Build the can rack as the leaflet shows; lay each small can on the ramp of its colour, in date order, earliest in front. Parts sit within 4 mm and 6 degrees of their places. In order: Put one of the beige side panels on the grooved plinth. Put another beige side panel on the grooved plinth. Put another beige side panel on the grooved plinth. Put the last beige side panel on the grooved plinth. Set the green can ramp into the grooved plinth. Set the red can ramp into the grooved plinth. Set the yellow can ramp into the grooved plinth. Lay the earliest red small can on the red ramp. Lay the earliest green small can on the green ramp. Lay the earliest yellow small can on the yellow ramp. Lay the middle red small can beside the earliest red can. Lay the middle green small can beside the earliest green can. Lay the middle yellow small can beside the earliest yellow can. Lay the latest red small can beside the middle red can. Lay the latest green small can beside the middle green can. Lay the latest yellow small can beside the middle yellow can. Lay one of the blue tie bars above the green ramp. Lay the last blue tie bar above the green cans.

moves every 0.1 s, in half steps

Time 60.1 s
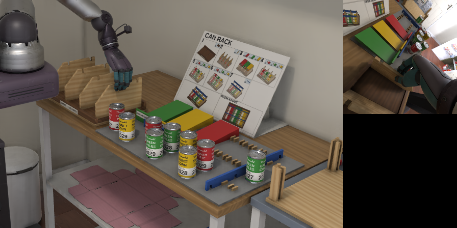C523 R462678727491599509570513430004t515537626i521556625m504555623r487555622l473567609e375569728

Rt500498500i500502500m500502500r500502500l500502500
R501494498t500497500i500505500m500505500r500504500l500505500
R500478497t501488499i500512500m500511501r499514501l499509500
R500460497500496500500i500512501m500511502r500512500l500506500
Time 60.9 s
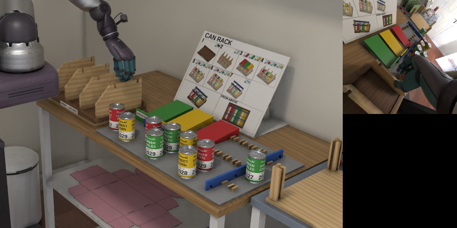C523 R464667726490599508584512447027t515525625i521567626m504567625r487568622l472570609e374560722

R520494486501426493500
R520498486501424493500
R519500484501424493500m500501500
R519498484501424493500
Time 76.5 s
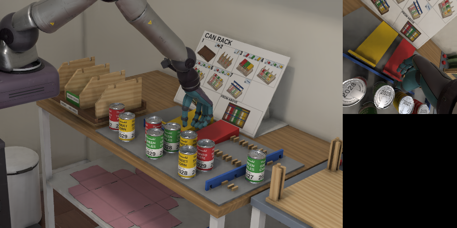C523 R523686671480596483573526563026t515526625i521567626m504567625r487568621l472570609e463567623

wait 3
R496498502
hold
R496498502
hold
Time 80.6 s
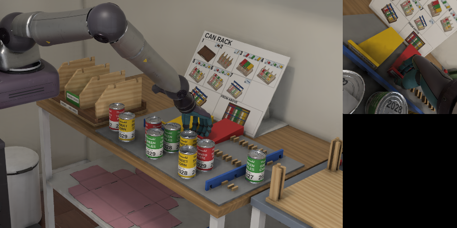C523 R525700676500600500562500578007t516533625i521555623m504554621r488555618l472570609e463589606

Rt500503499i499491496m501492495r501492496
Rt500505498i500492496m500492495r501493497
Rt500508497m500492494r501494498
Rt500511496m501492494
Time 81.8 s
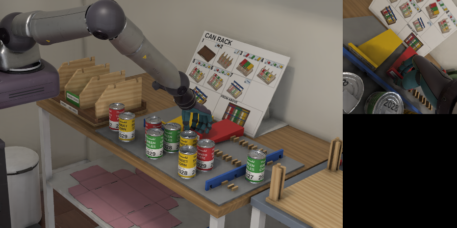C523 R525696676500600501562500578003t517531625i522551622m505547616r489544613l472570609e462586605

R496414499506500490500t498507498
R496402499508500488500t498509498r500499499
R497394500509498489500t498513497m500493495r500499498e450464463
R497394500509498489500r500498498e450474460
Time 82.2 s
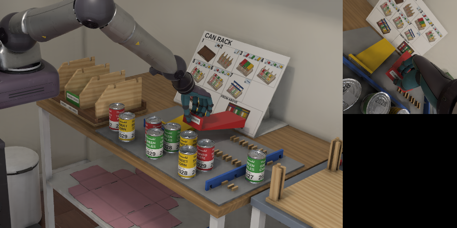C523 R525680676506600505562493578005t516529625i522551622m505547617r489544613l472570609e455578601

R496404499508498491500t497514497r500498498e453478462
R496418499508498491500e461480472
R496438499e470486480
R497454500505500494500e478490486
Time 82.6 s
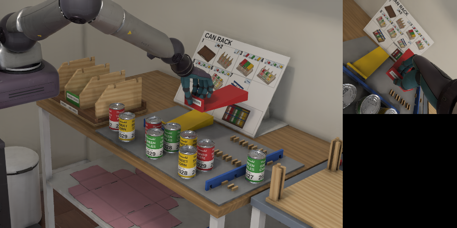C523 R525666676511599509560487579004t516529626i522551622m505547617r489544612l472570609e448575596

R497472500e487496491
Re494498495
hold
hold
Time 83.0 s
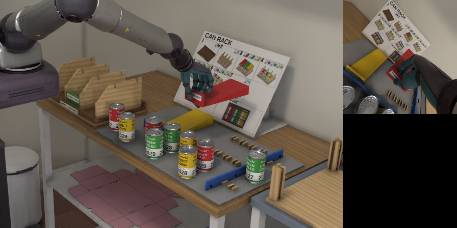C523 R525662676512599510560485578004t516529626i522551622m505547617r489544612l472570609e446574595

R497498500
R496498502
R485496511
R472496521501498498500
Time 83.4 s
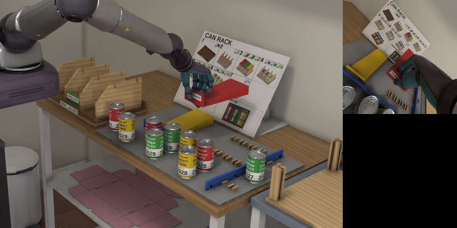C523 R524662676512599510560485578004t516529626i522551622m505547617r489544612l472570609e446573595

R450496536
R434496549
R418496561504498498500
R407494571
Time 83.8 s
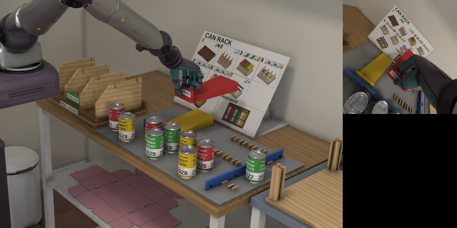C523 R515662684512599511559484579004t516529626i522551622m505547617r489544612l472570609e445564601

R402496574504498498500
R401494576
R401496576503498497500
R402496574503496497500
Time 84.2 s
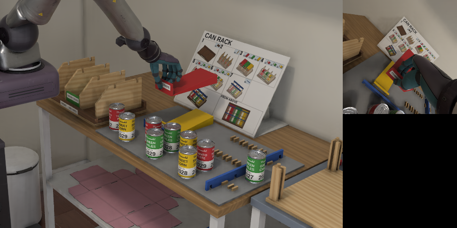C523 R498661697513598513558482579004t516529626i522551622m505547617r489544612l472570609e444549619

R402496574504496498500
R402496574
R402498574504498498500
R402498574
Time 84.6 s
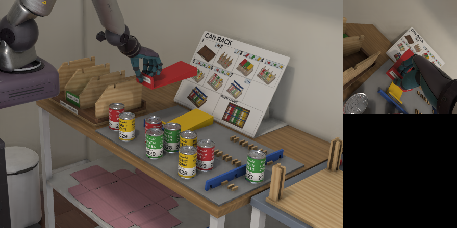C523 R481661710513598515557480580004t516529626i522551622m505547617r489544612l472570609e442540639

R402498574503498497500
R402498574503498497500
R400500573
R400500573504498498500e484496583
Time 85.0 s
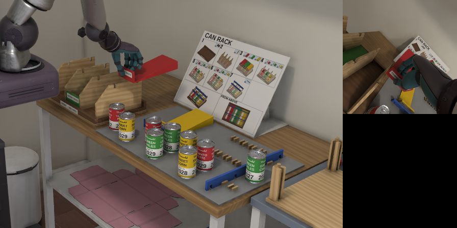C523 R465661723514598517556478580004t516529626i522551622m505547617r489544612l472570609e438536656

R402500574e483500581
R403498572504496498500e482504579
R403498572e479504582
R400498573503496497500e478508584
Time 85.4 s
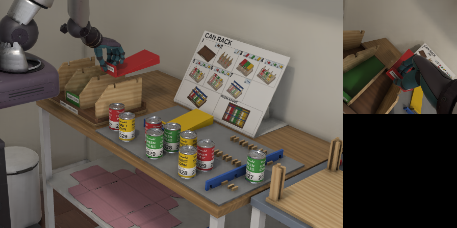C523 R448661737515597519555476580004t516529626i522551622m505547617r489544612l472570609e435536671

R400500573503498497500e476512583
R400500573504498498500e475516581
R403498572504498498500e472518579
R402498571504498498500e470520577
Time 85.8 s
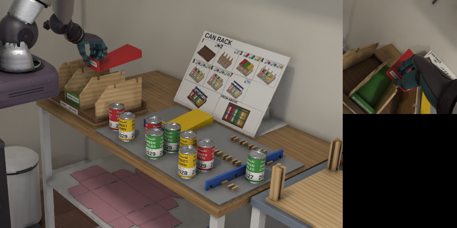C523 R431661750515597520553475581004t516529626i522551622m505547617r489544612l472570609e431538685

R402498571e470524577
R403498570504498498500
R413498565
R423500555
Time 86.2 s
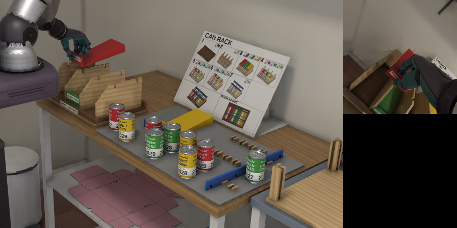C523 R415662763516596522552473581004t516529626i522551622m505547617r489544612l472570609e426543697

R446508538501498498500
R466516521
R486514507
R496506502503500500500
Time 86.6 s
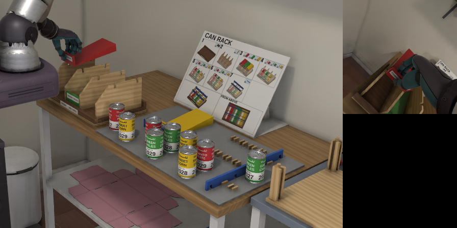C523 R407664768516596522551473581004t516529626i522551622m505547617r489544612l472570609e423546704

hold
hold
hold
hold
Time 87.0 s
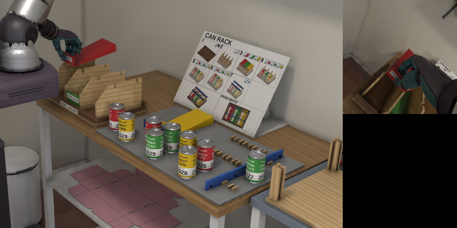C523 R407664769516596523552472581004t516529626i522551622m505547617r489544612l472570609e423547705

hold
R502498494
hold
hold
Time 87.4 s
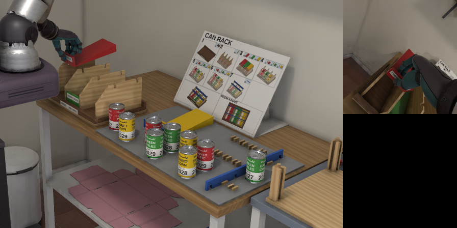C523 R407664768516596523552472581004t516529626i522551622m505547617r489544612l472570609e424547705

hold
hold
R500506494
R498514493502498501500
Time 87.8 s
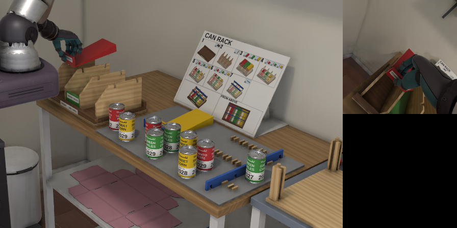C523 R408665768516596523552472581004t516529626i522551622m505547617r489544612l472570609e424547705

R498520493
R497522495
R492522491
R485524484
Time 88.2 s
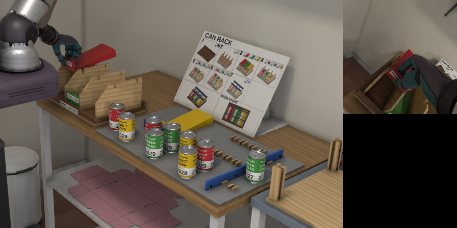C523 R407669767515596523551472581004t516529626i522551622m505547617r489544612l472570609e425550708

R479526479500500500500
R475530473
R473532474499500502500
R475534473499500502500
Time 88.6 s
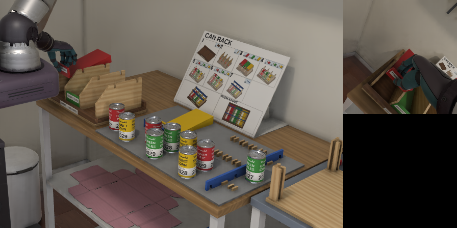C523 R402674763514596523551473582004t516529626i522551622m505547617r489544612l472570609e424555713

R479538479496500505500
R486542485495500506500
R492544491492500509500e517538520
R497546495491500511500
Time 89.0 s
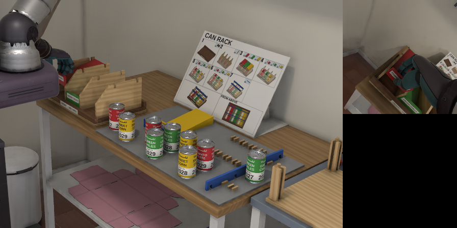C523 R400682761510598519552479582004t516529626i522551622m505547617r489544612l472570609e425561718

R500544497491500511500
R501540498492500509500
R500526497
R500512497
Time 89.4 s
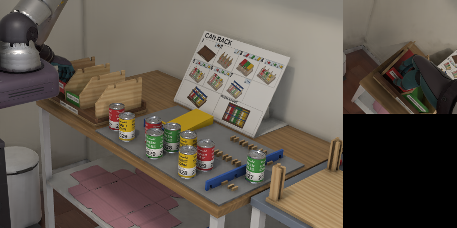C523 R400689761505599514553485583004t516529626i522551622m505547617r489544612l472570609e428566720

hold
hold
hold
R500504500500500500500
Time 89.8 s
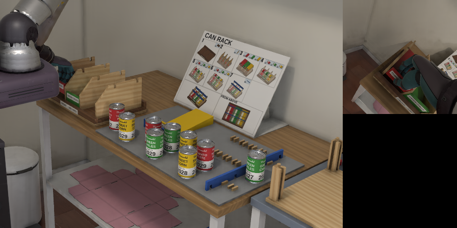C523 R400689761505599514553485583004t516529626i522551622m505547617r489544612l472570609e428566720

R500510500
R500516500
R501520498
R500520497
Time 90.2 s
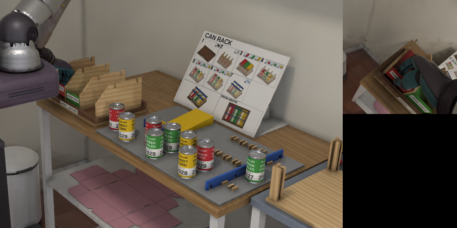C523 R400692761505599514553486583004t516529626i522551622m505547617r489543612l472570609e429569722

R500520497
R500516500
R503514500
R503508500
